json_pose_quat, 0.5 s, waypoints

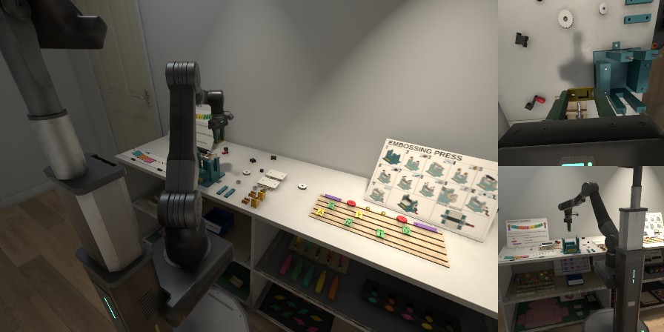R 580 252 177, -1 -1 -100, -100 -1 1, 45. Base. Camera -310 -474 654, 75 45 -49, 52 -85 1
{"arm": {"position": [0.580, 0.252, 0.177], "rotation": [0.004, 0.711, -0.703, 0.000], "gripper": 0.045}, "base": [0.000, 0.000, 0.000]}

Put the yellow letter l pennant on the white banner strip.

{"arm": {"position": [0.559, 0.386, 0.179], "rotation": [0.001, 0.711, -0.703, -0.001], "gripper": 0.035}}
